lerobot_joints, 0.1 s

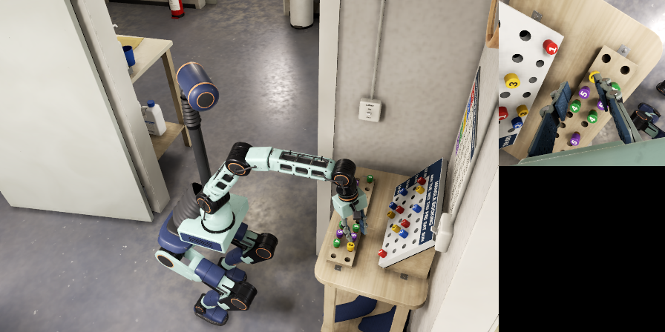R joints 18 27 22 65 -10 78 46, 623 -44 891, 20 0 -98, -69 -71 -15, 45. Torso joints 53. Base. Camera 748 -1003 2115, -34 65 -68, 92 38 -10
{"j1.pos": 18.4, "j2.pos": 26.9, "j3.pos": 21.9, "j4.pos": 65.2, "j5.pos": -9.8, "j6.pos": 77.8, "j7.pos": 46.0, "grip.pos": 33, "t1.pos": 53.0, "forward.pos": 0.0, "left.pos": 0.0, "turn_left.pos": 0.0}

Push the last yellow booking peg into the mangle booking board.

{"j1.pos": 17.0, "j2.pos": 32.6, "j3.pos": 20.8, "j4.pos": 58.5, "j5.pos": -11.0, "j6.pos": 87.0, "j7.pos": 45.2, "grip.pos": 33, "t1.pos": 53.0, "forward.pos": 0.3, "left.pos": 0.0, "turn_left.pos": 0.0}
